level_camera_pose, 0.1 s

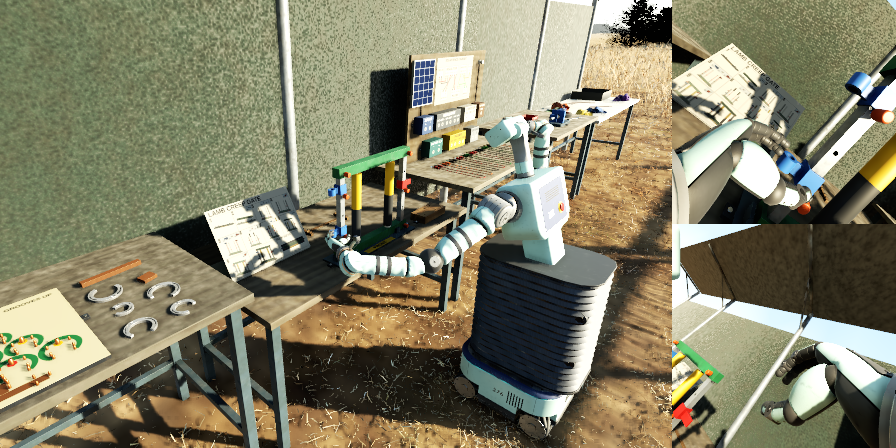R 795 416 1998, -88 47 -10, -47 -88 8, 33, tips 13 16 104, 20 62 105, 5 62 105. L 5 714 1482, 29 -1 96, 95 5 -29, 52, tips 13 -7 104, 20 -72 105, 5 -72 105. Base. Camera 883, -1 41 91, 100 2 0
R699604749412547490453412508033t500500500i500500500m500500500 L501678620529499596595505471052t500500500i500500500m500500500 B500500500

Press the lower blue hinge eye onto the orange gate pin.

R699604750412546490453412508033 L502689623528500596596507472052t500499500
